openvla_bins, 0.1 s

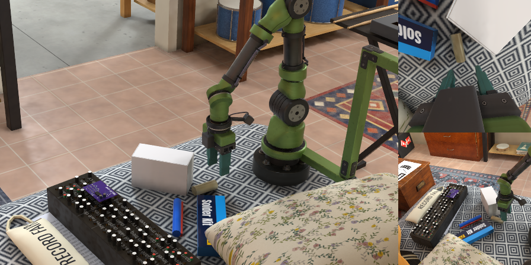R 54 93 1858, 0 85 52, -53 -44 72, 50. Camera 1624, 5 -87 -49

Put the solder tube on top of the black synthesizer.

126 130 124 126 125 128 136
